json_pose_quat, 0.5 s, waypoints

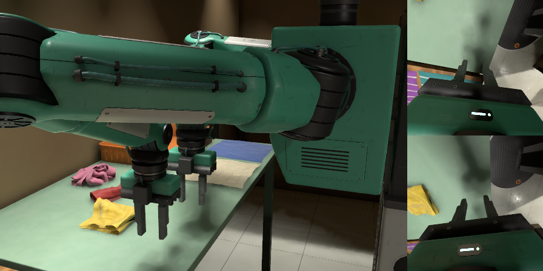R 361 35 93, 1 1 -100, -100 -5 -1, 40. L 369 215 94, 1 0 -100, -100 -5 -1, 37. Base. Camera -11 852 489, 37 -89 -26, -92 -38 -1
{"right": {"position": [0.361, 0.035, 0.093], "rotation": [0.005, -0.724, 0.690, -0.001], "gripper": 0.040}, "left": {"position": [0.369, 0.215, 0.094], "rotation": [0.003, -0.724, 0.690, -0.005], "gripper": 0.037}, "base": [0.000, 0.000, 0.000]}

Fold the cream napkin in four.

{"right": {"position": [0.357, 0.038, 0.093], "rotation": [0.001, -0.707, 0.707, 0.003]}, "left": {"position": [0.361, 0.217, 0.093], "rotation": [0.005, -0.709, 0.706, -0.002], "gripper": 0.040}}
